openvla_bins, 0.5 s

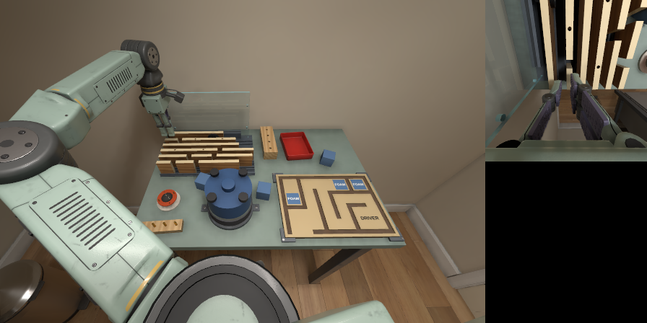R -266 -115 682, 0 66 75, 0 75 -66, 15. Base. Head -14 49. Camera 542, 0 -66 -75

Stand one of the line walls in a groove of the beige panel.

128 132 133 127 128 126 32 128 128 128 128 128
